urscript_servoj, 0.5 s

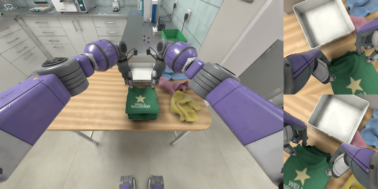R joints 97 8 -63 34 75 -98 31, 551 -67 890, -78 19 -59, 60 1 -80, 8, tips 15 30 124, 15 64 125, 7 44 74, -10 40 66. L joints 102 10 -83 36 94 -91 35, 551 60 886, -78 -22 -59, -61 -1 80, 9, tips 15 -30 124, 16 -64 126, 6 -43 74, -10 -40 66. Torso joints 436. Base. Head 0 52. Camera 160 0 1312, 62 0 -78, 0 -100 0
servoj([1.6925, 0.1322, -1.1028, 0.5954, 1.3022, -1.7119, 0.5387]) # right
rq_move(233) # right
set_thumb([0.015, 0.030, 0.124]) # right
set_index([0.015, 0.064, 0.125]) # right
set_middle([0.007, 0.044, 0.074]) # right
set_ring([-0.010, 0.040, 0.066]) # right
servoj([1.7785, 0.1711, -1.4525, 0.6284, 1.6415, -1.5864, 0.6067]) # left
rq_move(230) # left
set_thumb([0.015, -0.030, 0.124]) # left
set_index([0.016, -0.064, 0.126]) # left
set_middle([0.006, -0.043, 0.074]) # left
set_ring([-0.010, -0.040, 0.066]) # left
set_torso([0.436])
set_base([0.000, 0.000, 0.0000])
set_head([-0.0017, 0.9019])

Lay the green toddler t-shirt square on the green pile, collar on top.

servoj([1.6833, 0.1864, -1.0964, 0.7229, 1.2620, -1.6335, 0.5779]) # right
rq_move(228) # right
set_thumb([0.015, 0.029, 0.124]) # right
set_index([0.014, 0.065, 0.125]) # right
servoj([1.7916, 0.2249, -1.4490, 0.7464, 1.5891, -1.4908, 0.6527]) # left
rq_move(228) # left
set_thumb([0.015, -0.029, 0.124]) # left
set_index([0.015, -0.065, 0.125]) # left
set_middle([0.007, -0.044, 0.075]) # left
set_ring([-0.010, -0.040, 0.065]) # left
